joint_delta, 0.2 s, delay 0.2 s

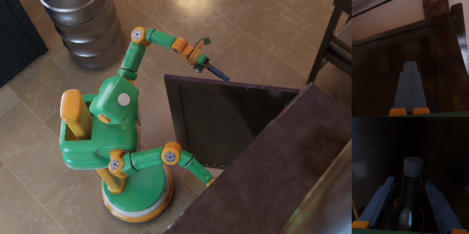R joints 111 -12 136 69 154 47 -118, 661 -229 916, 98 12 -16, 13 -99 0, 56. L joints 141 61 -114 99 -69 35 85, 502 144 1055, 79 -53 -30, 14 -32 94, 0. Torso joints 608. Camera 423 -767 2712, -7 41 -91, 100 -1 -8

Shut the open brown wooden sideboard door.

R618456492786483761441500 L500500500500500500500501
